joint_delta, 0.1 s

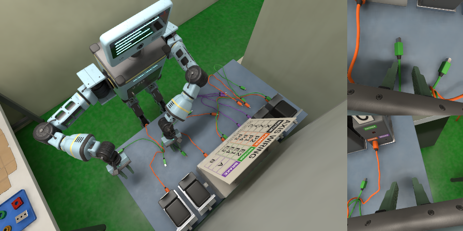R joints 114 83 -94 122 68 -64 44, 483 -407 158, 50 0 -87, 0 -100 0, 31. L joints 120 -9 -120 82 73 -59 93, 514 -105 46, 43 -5 -90, -14 -99 -1, 31. Torso joints 440. Base. Camera 805 -272 1198, -37 23 -90, 64 76 -7

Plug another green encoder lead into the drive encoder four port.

L514505503517482496519500 B500500500
